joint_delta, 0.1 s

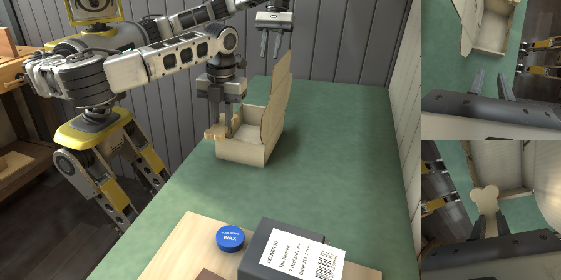R joints 102 27 -91 88 -80 95 -30, 473 -98 120, 0 -1 -100, 100 2 0, 22. L joints 106 47 -86 76 -61 94 -55, 502 218 211, 0 -42 -91, -100 0 0, 29. Torso joints 352. Base. Camera 751 -729 492, -38 77 -52, 91 42 -4

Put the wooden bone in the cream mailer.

R494393501425494493536478 L500500500500500500500500 B500500500
